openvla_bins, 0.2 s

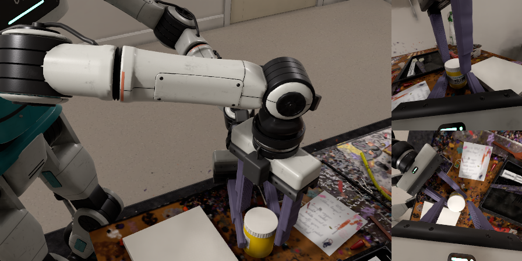R 108 144 698, -1 76 65, 64 50 -58, 74. L 107 181 723, 7 81 -58, -100 4 -6, 50. Camera 636, 1 -76 -65

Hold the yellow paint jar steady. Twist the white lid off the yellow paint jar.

128 128 128 128 128 128 78 128 128 128 128 128 128 78
